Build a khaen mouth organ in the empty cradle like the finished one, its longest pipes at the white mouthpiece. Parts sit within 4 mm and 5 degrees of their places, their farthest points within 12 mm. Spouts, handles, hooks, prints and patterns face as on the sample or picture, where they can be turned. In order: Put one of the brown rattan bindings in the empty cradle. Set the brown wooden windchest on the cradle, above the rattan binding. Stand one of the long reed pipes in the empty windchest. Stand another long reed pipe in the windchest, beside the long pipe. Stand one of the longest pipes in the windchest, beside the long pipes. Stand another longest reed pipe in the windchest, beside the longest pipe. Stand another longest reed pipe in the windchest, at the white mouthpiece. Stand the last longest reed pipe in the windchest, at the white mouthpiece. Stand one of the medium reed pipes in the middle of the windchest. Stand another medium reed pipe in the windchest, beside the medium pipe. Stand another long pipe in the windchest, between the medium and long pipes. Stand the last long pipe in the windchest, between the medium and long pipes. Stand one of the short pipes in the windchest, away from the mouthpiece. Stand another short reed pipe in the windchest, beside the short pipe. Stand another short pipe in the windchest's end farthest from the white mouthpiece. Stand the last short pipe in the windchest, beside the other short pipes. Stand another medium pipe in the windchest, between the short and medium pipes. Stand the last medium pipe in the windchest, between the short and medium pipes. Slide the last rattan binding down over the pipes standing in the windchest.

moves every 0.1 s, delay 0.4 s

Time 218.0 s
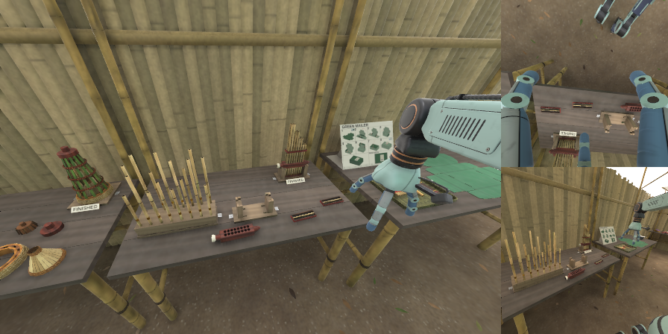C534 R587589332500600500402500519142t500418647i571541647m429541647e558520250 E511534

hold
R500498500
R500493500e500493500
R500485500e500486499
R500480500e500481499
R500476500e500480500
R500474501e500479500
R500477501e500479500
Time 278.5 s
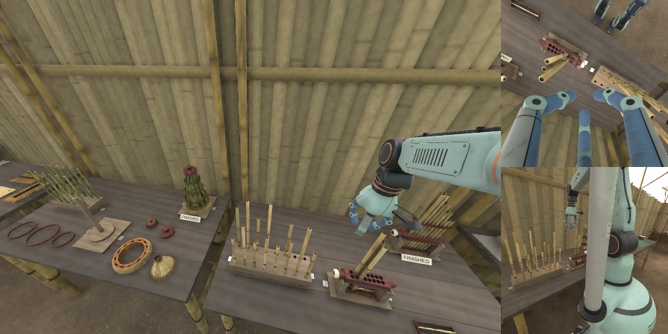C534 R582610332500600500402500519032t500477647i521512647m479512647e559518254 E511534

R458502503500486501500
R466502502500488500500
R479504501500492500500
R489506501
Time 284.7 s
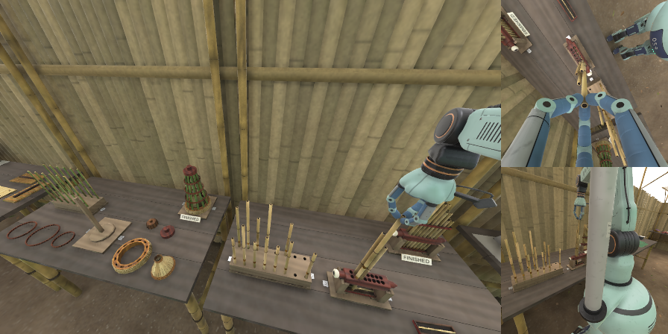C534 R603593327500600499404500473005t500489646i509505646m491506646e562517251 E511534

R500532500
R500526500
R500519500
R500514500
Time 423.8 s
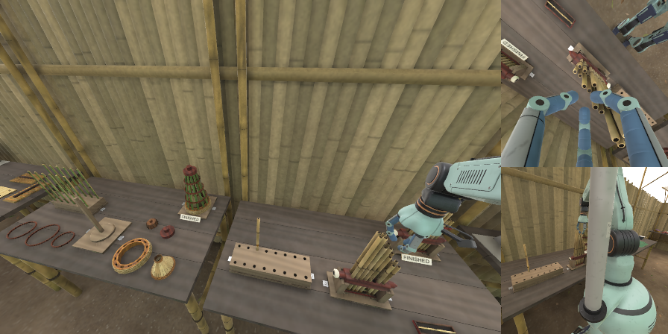C534 R618619328501600500400501498028t500477647i519511646m481511646e571523261 E511534

R452505516
R451509516
R450510516
R450509516500501501500
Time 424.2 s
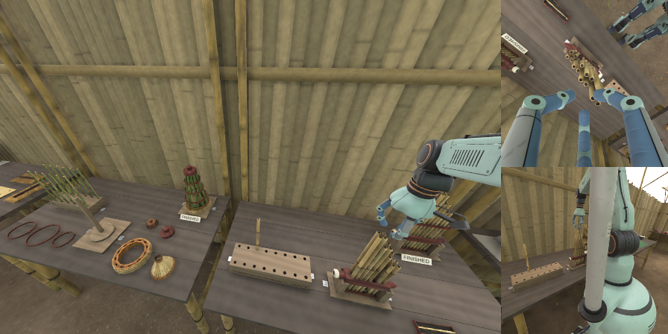C534 R603610332501600500400501499032t500476646i521512647m479512647e565520258 E511534

R450509516
R451509516
R451509516500501501500
R450509516
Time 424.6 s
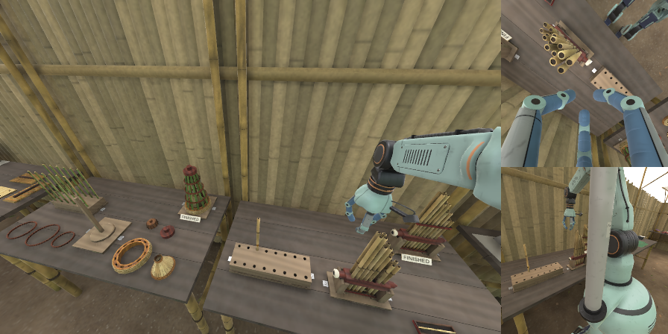C534 R584614339501600500400501500032t500476646i521512647m479512647e561521260 E511534

R450509516
R450509516
R450509517501501501500
R450509516
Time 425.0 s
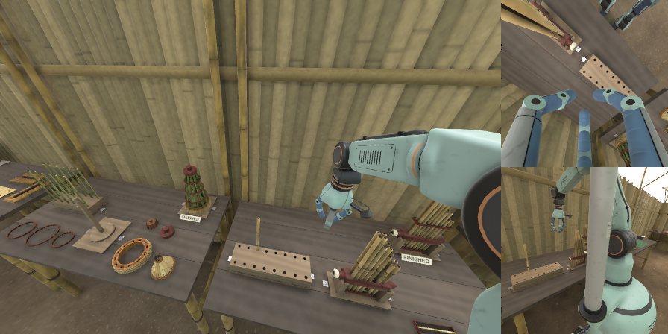C534 R562618346501600499400501501032t500476646i521512647m479512647e555522265 E511534

R451509516
R451509516500501501500
R451509516
R452508516
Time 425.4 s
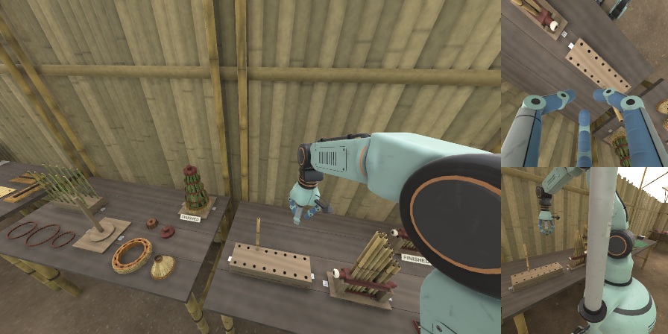C534 R540622353501600500400501502032t500476646i521512647m479512647e548526271 E511534

R456509514
R469512510
R480516506
R492518503
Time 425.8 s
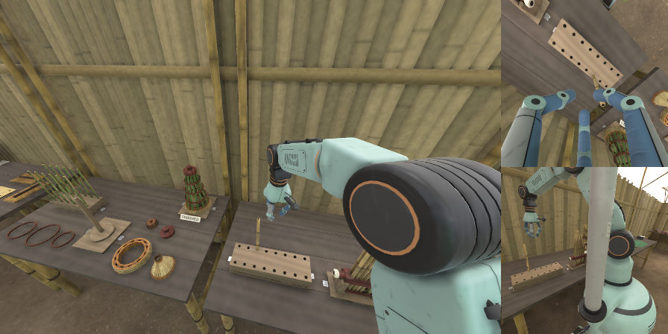C534 R518626360500600499400500503032t500476646i521512647m479512647e539532279 E511534

R498518501
R500512500
hold
hold
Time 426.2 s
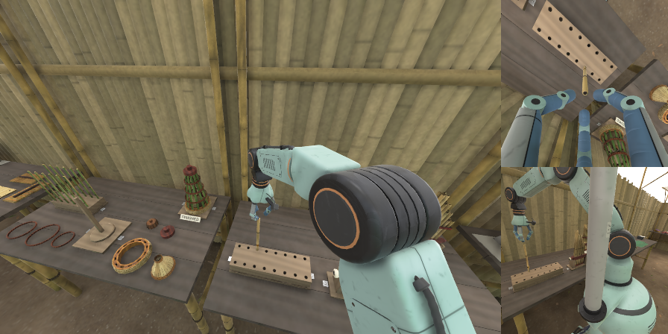C534 R506632364500600500400500503032t500476646i521512647m479512647e532540286 E511534

R501500500500501500500
R500500500
R500500500
hold
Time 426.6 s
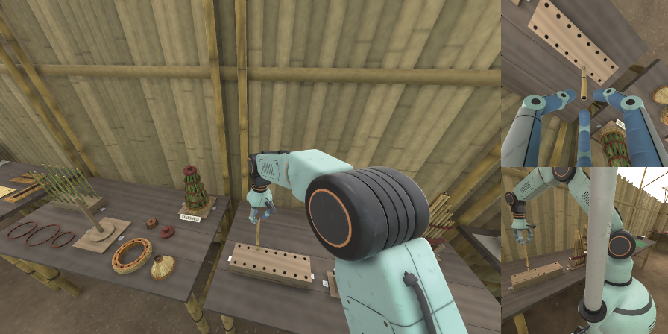C534 R506635364500600500400500503032t500476646i521512647m479512647e532541287 E511534

hold
R500504500t500505500i496497500m505498500
R500509500
R500511500t500505500i495497500m505497500
R500509500t500505500i495498500m505497500
R500505499t500505500i495498500m505497500
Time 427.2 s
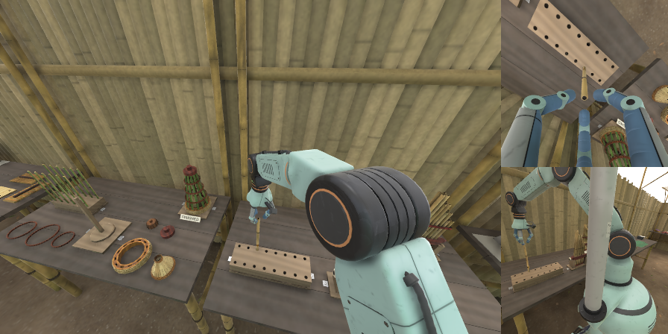C534 R506636364500600500400500504032t500476646i521512647m479512647e532541287 E511534

Rt500505500i495497500m505497500
Rt500505500i495497500m505497500
Rt500505500i495497500m505497500
Rt500503500i497498499m503498499
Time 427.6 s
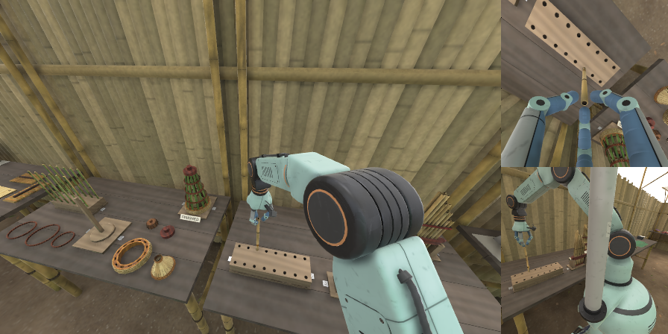C534 R506640364500600500400500504018t500483646i515509647m485509647e531542288 E511534

R500499500t500506496i490494494m510494494
R500491500t500513492i482489487m518489487
R500481501t500518489i476486482m524486482
R500469500i477487483m523487483
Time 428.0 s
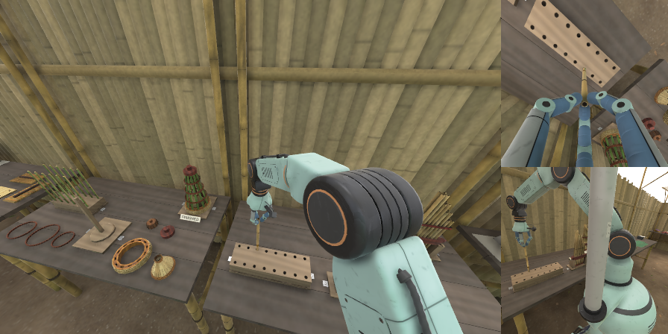C534 R506640364500600500400500504009t500488647i511507648m489506648e531542288 E511534

R501462499
R505464497
R512473494500501500500
R525482488500502500500
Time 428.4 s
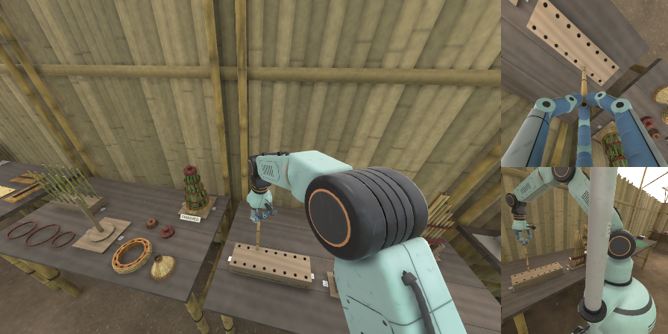C534 R506634364500600500400500504006t500489646i510505646m491505646e532540286 E511534

R537490482500503500500
R544493479500504500500
R547493477500505500500
R549492476499505500500
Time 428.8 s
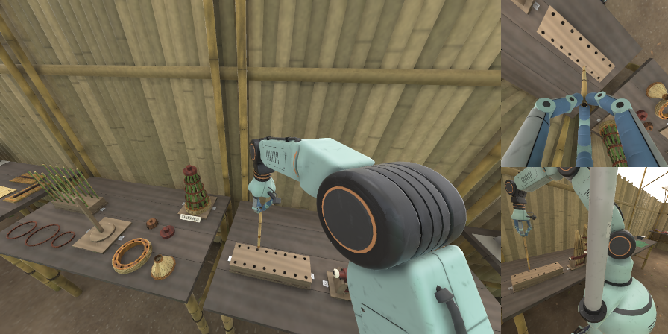C534 R510620362500600500400500505006t500489646i510505646m491505646e536533280 E511534

R549492476499505499500
R548492476500505499500
R548492476500505499500
R548492477499505500500
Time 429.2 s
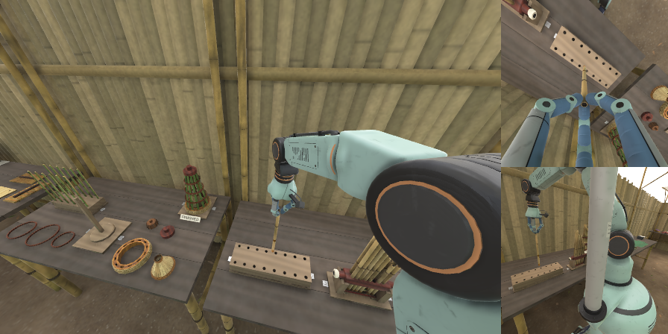C534 R529617352499600501401499511006t500489646i510505646m491505646e545525269 E511534

R548493477499504500500
R547493477499504499500
R548492476500505499500
R549493476500505499500
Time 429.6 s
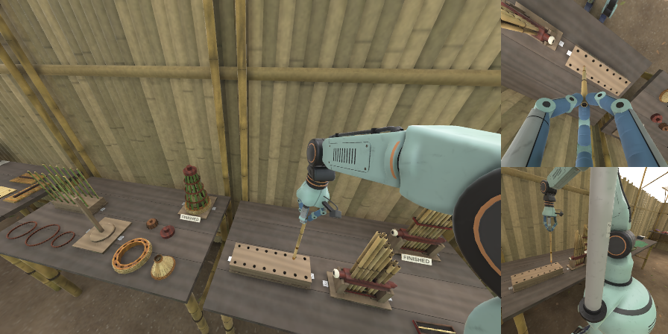C534 R548614343500600501402499518006t500489646i510505646m491505646e550520261 E511534

R548496477499505499500
R548498477499505499500
R549499477500505500500
R550499480500504500500
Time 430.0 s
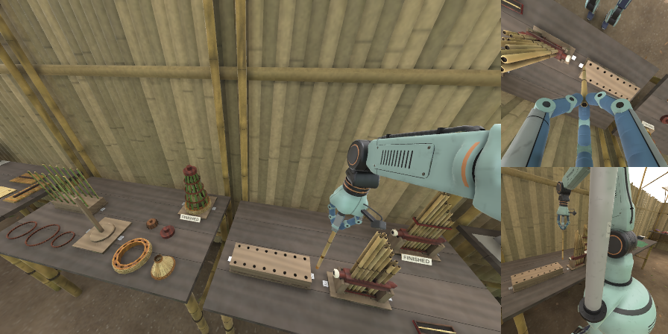C534 R569610333499600501403499525006t500489646i510505646m491505646e555517252 E511534

R550500483499504499500
R548501489499504499500
R543501495500504499500
R533502498500503499500
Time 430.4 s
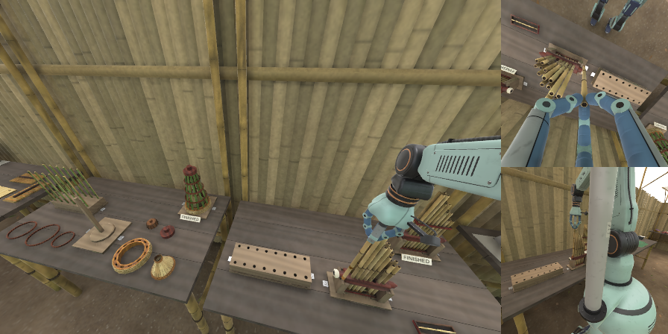C534 R590609322499600501405499532006t500489646i510505646m491505646e558516247 E511534

R522503500500502499500
R511501501
hold
hold
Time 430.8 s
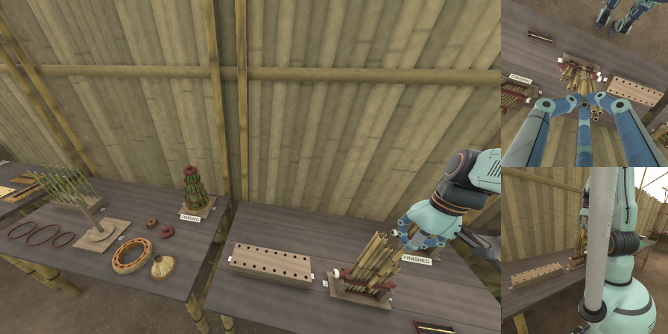C534 R613609317499600501408499538006t500489646i510505646m491505646e566518250 E511534

R499500500
hold
hold
hold
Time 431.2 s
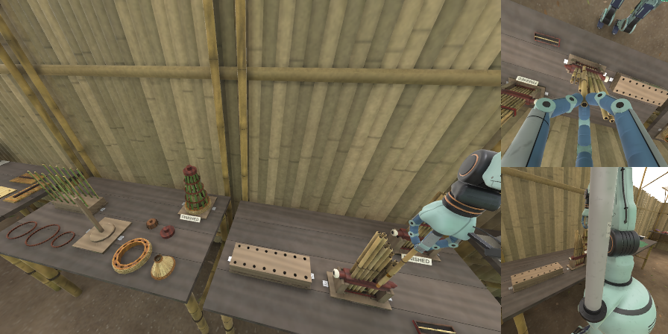C534 R617610317499600501408499539006t500489646i510505646m491505646e567518251 E511534

R501500508
R502500515499500500500
R502502515
R501503512t500518489i478487484m522488484
R501504506
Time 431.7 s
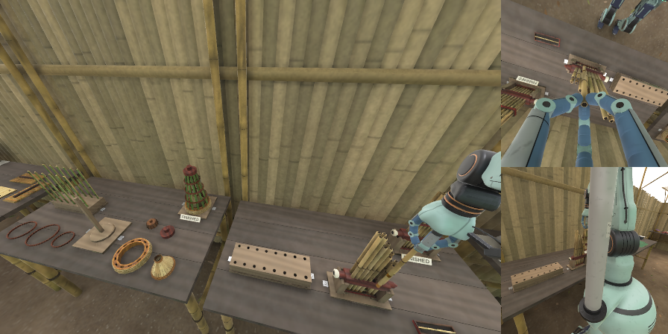C534 R617610317500600501408499539006t500489646i510505646m491505646e567519252 E511534

R500507502
R500508500
R500508500
R500505500
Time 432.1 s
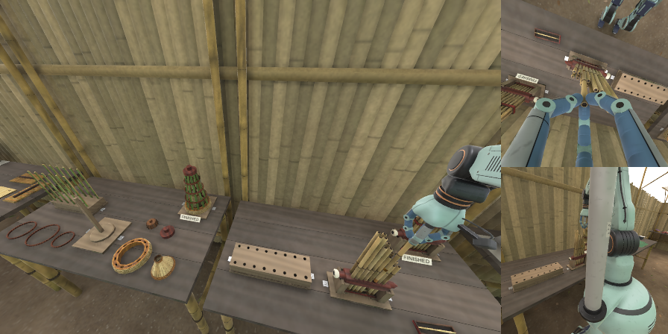C534 R618610323500600499408500539006t500489646i510505646m491505646e569520256 E511534

hold
hold
R500512500
R501523500
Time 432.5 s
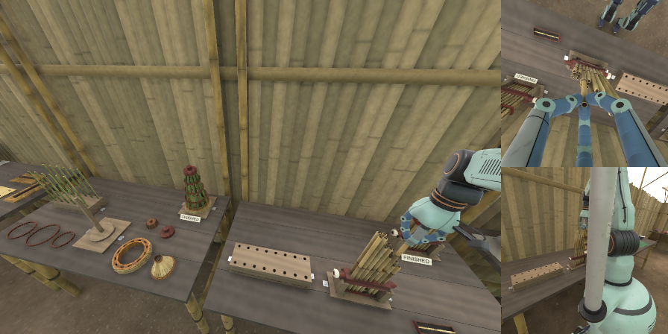C534 R618613323500600500408500539005t500489645i510505646m491505646e570521257 E511534

R501533500
R501538500
R500536500
R499532500
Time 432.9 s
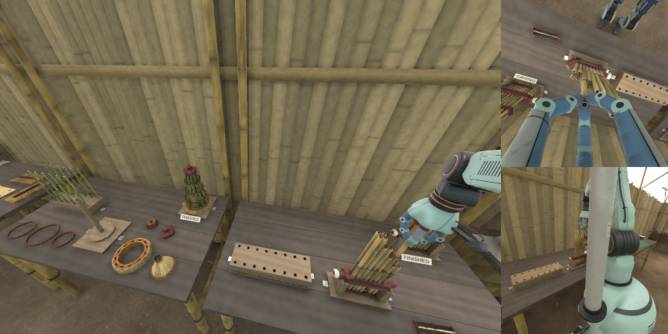C534 R618615323500600500408500539005t500489645i510505646m491505646e570521258 E511534

R499523500
R500516500
R500509500
hold
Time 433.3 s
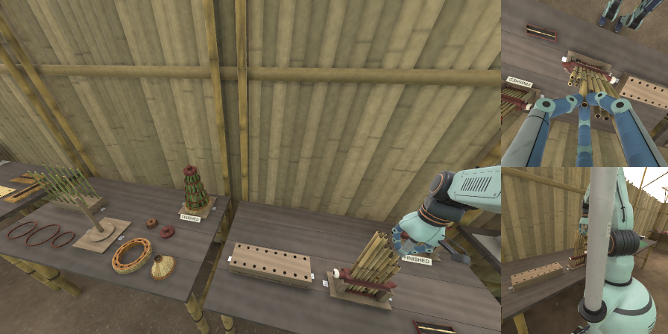C534 R618629323500600500408500539005t500489645i510505646m491505646e573524262 E511534

hold
hold
R500500500t500509496i488493493m512494493
R500499500t500499500i499500500m501500500
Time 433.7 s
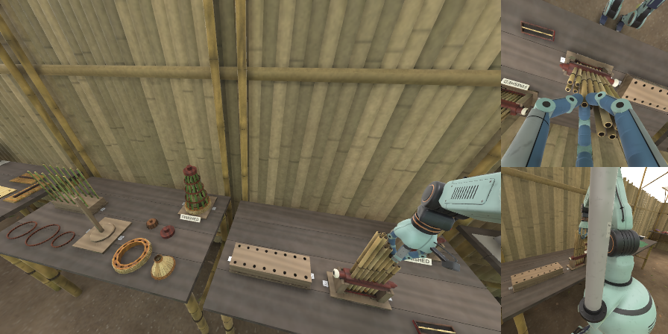C534 R618636323500600500408500539005t500489645i510505646m491505646e575526264 E511534

Rt500498500i502501500m498501500
R500499500t500498500i502501500m498501500
R500496500
R500491500
R500489500
R500491500i501501500m498501500
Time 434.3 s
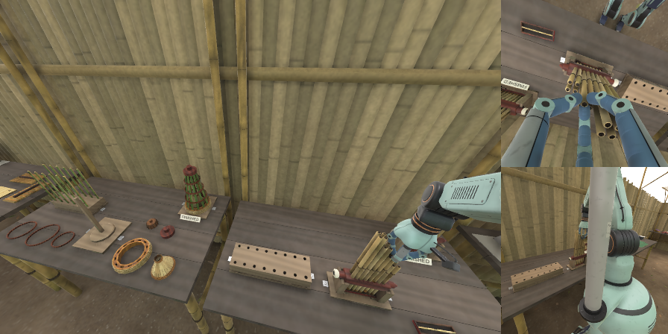C534 R618636323500600500408500539010t500487646i512506647m489506647e575526264 E511534

R500495500t500499500
hold
Rt500498500
hold
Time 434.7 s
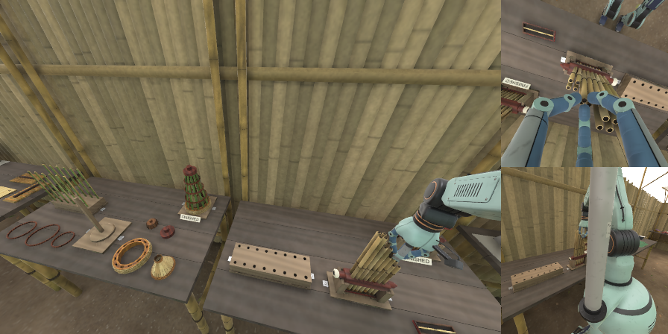C534 R618633323500600500408500539011t500486646i512507647m489507646e574525263 E511534

Rt500504501i495497500m504498500
R500501500t500504501
R500502500t500504500i495497500m504498500
R500502500t500506500i495497500m504497500
R500502500i495497500m504497500
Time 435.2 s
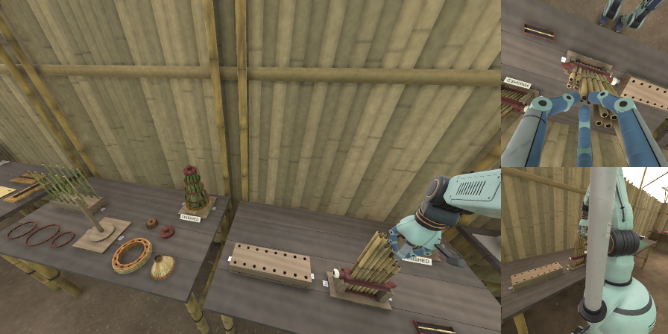C534 R618631323500600500408500539013t500485646i513507647m487507647e574525263 E511534

R500504500t500505500m505497500
R500507500t500502499i497498498m502499499
R500510500t500507496i491495494m509495495
R500511500
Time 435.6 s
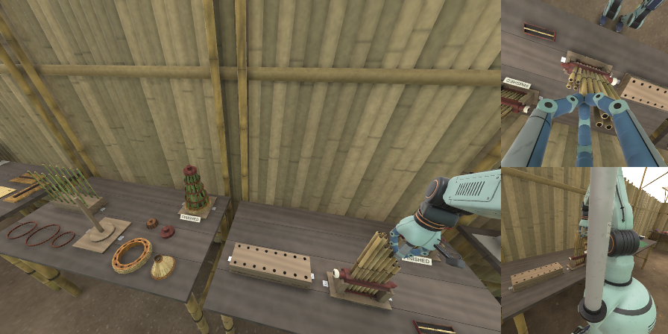C534 R618632323500600500408500539001t500492647i507504647m492504647e574525263 E511534

R500511500i491495495
R500510500t500507497i490494495m509495495
R500507500t500508496i489494494m510495494
Rt500509496i488493493m511494494
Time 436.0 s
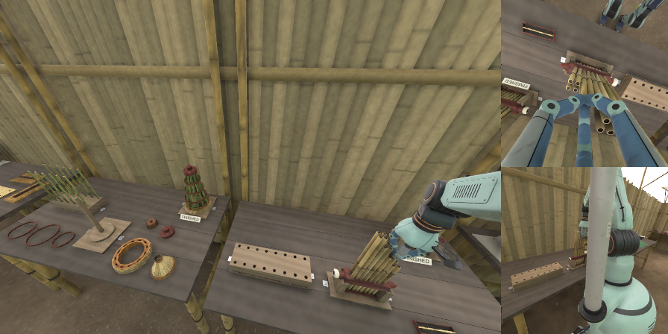C534 R618635323500600500408500539000t500493647i506504647m493504647e575526264 E511534

R500504500t500510495i487493492m512494493
Rt500511495i486492492m513493492
Rt500511494i485491490m514492491 E498501
Rt500512493i484491489m515492490 E487510
Rt500513493i483490489m516491490 E472522
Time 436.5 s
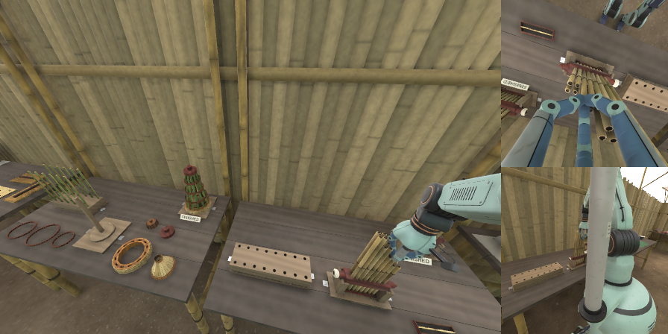C534 R618637323500600500408500539000t500493647i506503647m493504647e575526265 E511534

Rt500513493i482489488m517491489 E466527
Rt500514492i481489487m518490488 E474521
Ri480488486m519489487
Rt500515491i479488485m520489486
Rt500516490i479488484m521489485
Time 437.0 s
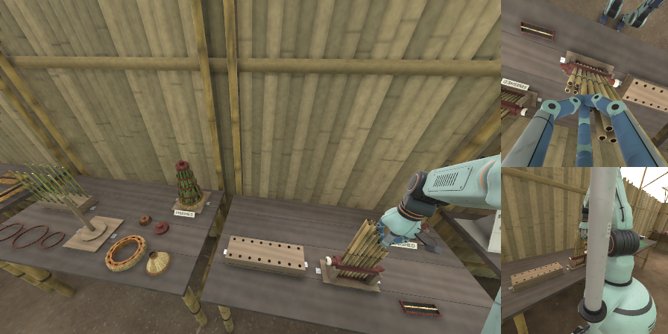C537 R611636332500600500406500533000t500494646i506503647m493503647e572525271 E507537

Ri478488483m521489484
Rt500516489i477488482m522488483
Rt500517488i477487481m523488482
R500502500t500515489i478488482m522489483
R500493500t500500496i493497492m508497492
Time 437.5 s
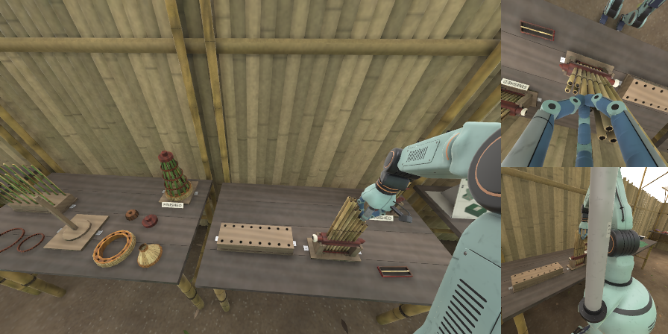C540 R604634340500600500403500526000t500494646i506503647m493503646e569524276 E503540

R500482500t500479501i519513501m481513501
R501472499t500461502i534521502m466521502
R502470499499501500500i534520503m467520503
R507481498499505500500t500476500i524513500m477513500
R513497496500510500500t500491499i511506499m490506499
R519516493500514500500m496502499
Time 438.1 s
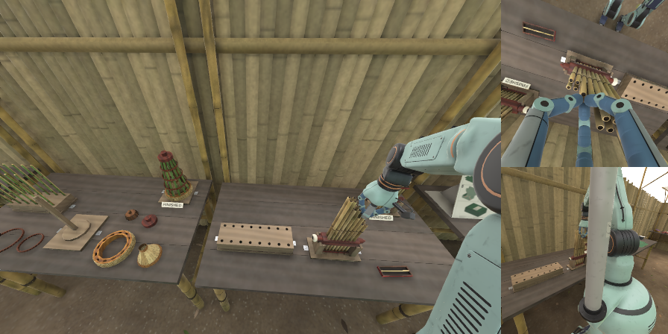C540 R604629340500600500403500526016t500482646i512508645m487508645e568523274 E503540

R523530491500517500500
R527538490500520500500
R529540490500521500500i500499500
R529541489500521499500t500501500i499499500m500499500
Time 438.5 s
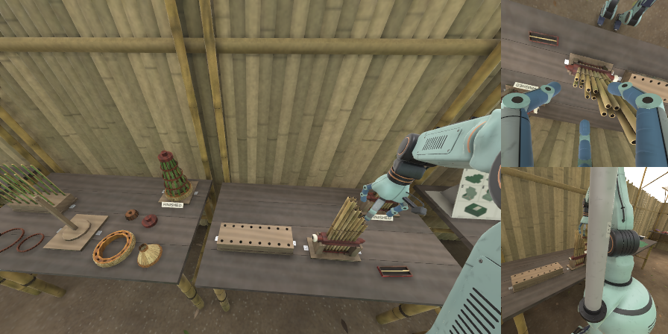C540 R608624338500600499407500536081t500451647i542525647m459525647e568521272 E503540

R529542489500521499500
R529542489500521499500
R530542489501521499500
R529541489501521499500
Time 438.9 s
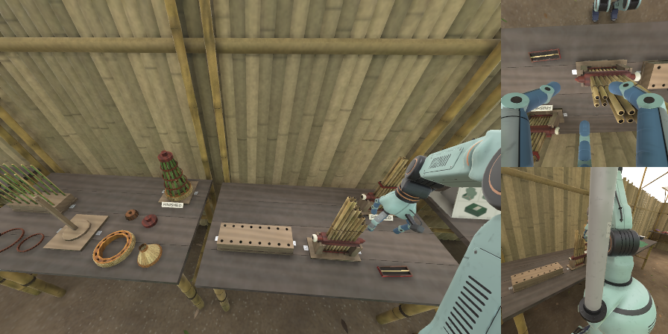C540 R620640334499600499422500562082t500451646i543525647m458525647e576526277 E503540

R529542489500522500500
R529542490500522500500
R529542490500521499500
R529541489500521499500
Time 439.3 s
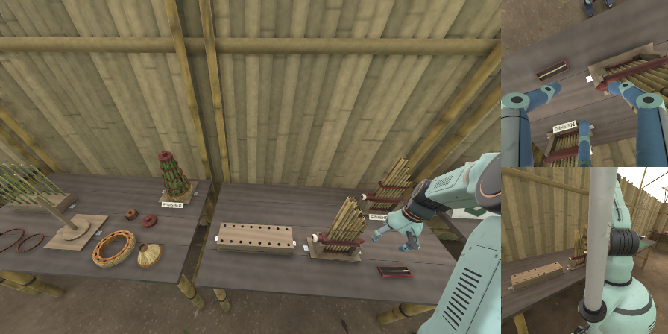C540 R634661329499600500449500586081t500452646i542524647m458524647e590538284 E503540

R528540489500520499500
R524537491500517499500
R518533494501513499500
R509527497
